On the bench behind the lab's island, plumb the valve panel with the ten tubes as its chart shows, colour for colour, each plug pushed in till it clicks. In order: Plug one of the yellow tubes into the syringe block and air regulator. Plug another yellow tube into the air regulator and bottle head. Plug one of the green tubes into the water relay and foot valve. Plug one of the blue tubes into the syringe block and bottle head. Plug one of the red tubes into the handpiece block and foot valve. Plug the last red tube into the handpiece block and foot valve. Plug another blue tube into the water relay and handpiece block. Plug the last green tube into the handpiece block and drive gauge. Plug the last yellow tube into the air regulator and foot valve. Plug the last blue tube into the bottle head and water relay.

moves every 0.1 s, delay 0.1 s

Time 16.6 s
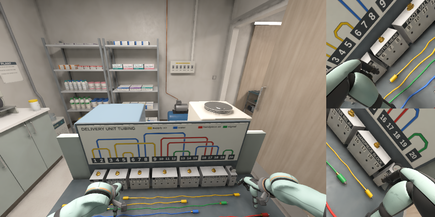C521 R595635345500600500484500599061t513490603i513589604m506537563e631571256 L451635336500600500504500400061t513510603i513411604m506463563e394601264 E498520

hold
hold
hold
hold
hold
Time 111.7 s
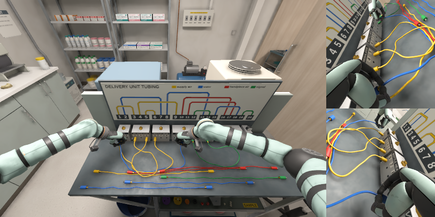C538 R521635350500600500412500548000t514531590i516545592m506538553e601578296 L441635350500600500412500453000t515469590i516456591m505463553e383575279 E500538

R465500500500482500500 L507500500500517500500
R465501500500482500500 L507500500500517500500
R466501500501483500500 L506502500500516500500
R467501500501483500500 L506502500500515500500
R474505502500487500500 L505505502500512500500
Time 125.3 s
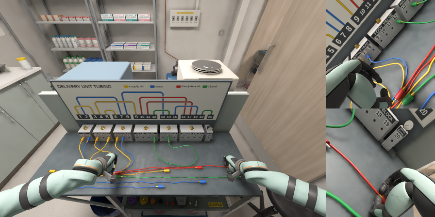C538 R582653328500600500500500600002t515530591i515551591m506537562e628579254 L442635320500600500499500400007t515474590i515447591m506464562e378585258 E500538

Rt500502500i500495500
Rt500502500i500495500
Rt500501500i500499500
Rt500501499i500498499
Rt500505497i501495497m500500498
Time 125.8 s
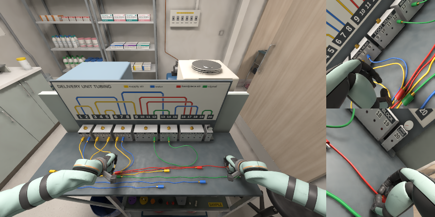C538 R582653328500600500500500600000t515532591i516546592m506537562e628579254 L442635320500600500499500400007t515474590i515447591m506464562e378585258 E500538

Rt500504498m500500497
Rt501505497
Ri501494497m500500497
hold
Rm500500497
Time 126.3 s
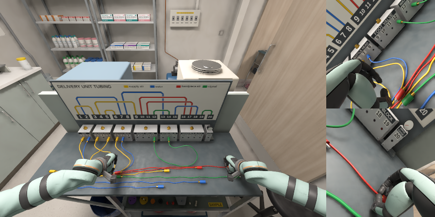C538 R582653328500600500500500600000t515532590i516545592m506537559e628579254 L442635320500600500499500400007t515474590i515447591m506464562e378585258 E500538

R500497499
R500491499 L504498499
R502484499500499500500m500500498 L510498500
R509478500500498500500 L517499500500499500500
R516474500500496500500 L522499501
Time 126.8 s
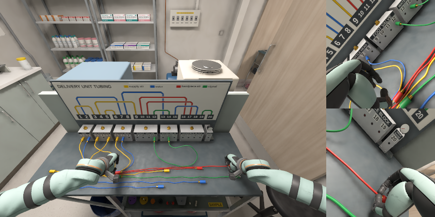C538 R583648328500600500499500600000t515532590i516545592m506537556e629576254 L445635320500600500499500400007t515474590i515447591m506464562e379587259 E500538

R523475499500495500500m500500498 L524498501500499500500
R527478499500495500500 L524498501500499500500
R523482499500496500500 L519499500500499500500
R515487499500497500500 L512498499
R507492499500498500500 L505498499
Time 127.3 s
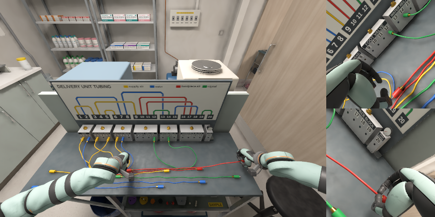C538 R594637329500600500491500600000t515532590i516545592m506537553e634559252 L457635321500600500501500400007t515474590i515447591m506464562e389597265 E500538

hold
R499498499 L499499499
hold
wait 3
R499499498
hold
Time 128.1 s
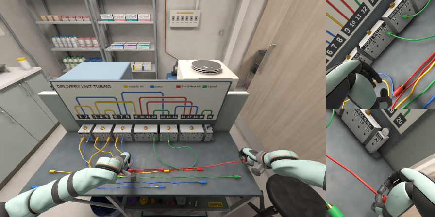C538 R596636329500600500490500599000t515532590i516545592m506537553e634556252 L458635321500600500501500400007t515474590i515447591m506464562e390598265 E500538

hold
R499498499
hold
B500496501
B500486502
B500479503
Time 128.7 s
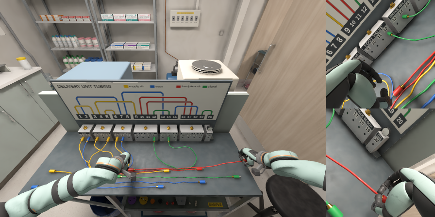C538 R596636329500600500490500599000t515532590i516545592m506537553e635556252 L459635321500600500501500400007t515474590i515447591m506464562e391598265 E500538

B500481503
hold
hold
hold
hold
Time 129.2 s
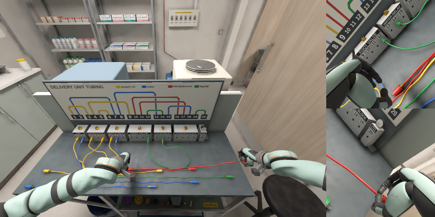C538 R594637329499600500490500599000t515532590i516545592m506537553e632556252 L456635321499600500501500400007t515474590i515447591m506464562e388597265 E500538

hold
hold
hold
hold
hold
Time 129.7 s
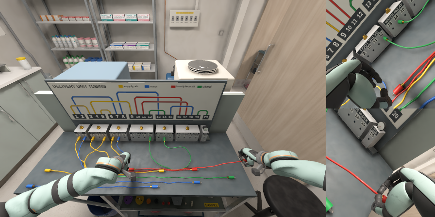C538 R595636329500600500490500599000t515532590i516545592m506537553e634556252 L458635321500600500501500400007t515474590i515447591m506464562e390598265 E500538

hold
hold
hold
hold
hold
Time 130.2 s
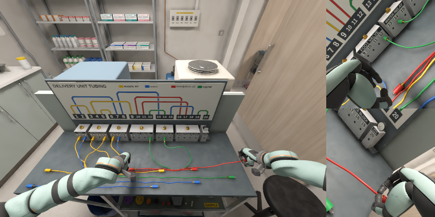C538 R596636329500600500490500599000t515532590i516545592m506537553e635556252 L458635321500600500501500400007t515474590i515447591m506464562e391598265 E500538

L501498499500497500500
L502499499500492500500
L503499499500488500500
L505499499501484500500
L506499499501482500500
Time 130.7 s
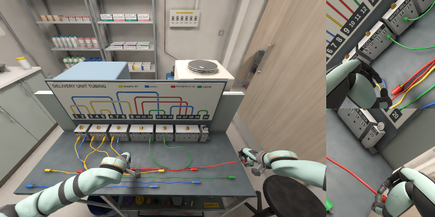C538 R596636329500600500490500599000t515532590i516545592m506537553e634556252 L459635321500600499515499401007t515474590i515447591m506464562e395602265 E500538

L506500499500482500500
L506499500500482501500
L506499500500482501500e537520492
L506500499501482500500e537518491
L505500499501482500500e539516489
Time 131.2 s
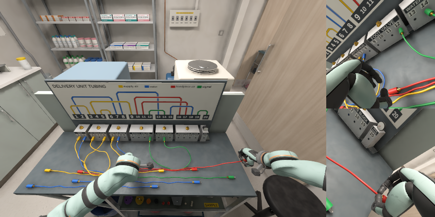C538 R595636329500600500490500599000t515532590i516545592m506537553e634556252 L463636321500600499549499413007t515474590i515447591m506464562e413614262 E500538

L505499499500482501500e542514488
L506499499500482501500e542510489
L506499499501482500500
L506499500501481500500
L505499500500482500500
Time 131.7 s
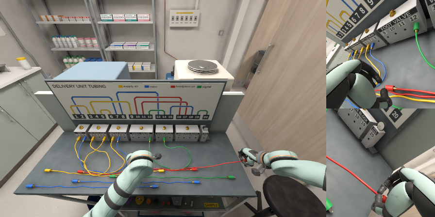C538 R595636329500600500490500599000t515532590i516545592m506537553e634556252 L466636322500600500576500435007t515474590i515447591m506464562e436621256 E500538

L505499499500482501500e534499496
L505499499501482501500e531497498
L504499500501488500500
hold
L499498499
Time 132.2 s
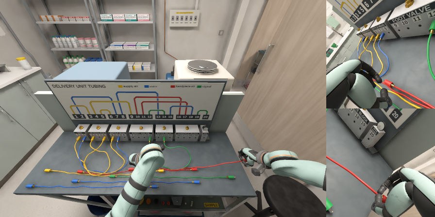C538 R595636329500600500490500599000t515532590i516545592m506537553e634556252 L469636322500600500591500459007t515474590i515447591m506464562e453620253 E500538

hold
L499499499500500500500
hold
hold
R496498499 L499498499500503500500
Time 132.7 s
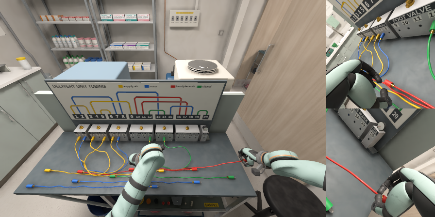C538 R595636329500600500490500599000t515532590i516545592m506537553e634556252 L469636322500600500591500460007t515474590i515447591m506464562e454620253 E500538

R491498499 L499498499500507500500
R486497499 L498499500500511500500
R482497499 L497499500500514500500
R477497500 L497498500500516500500
R473497500 L497499501500517499500
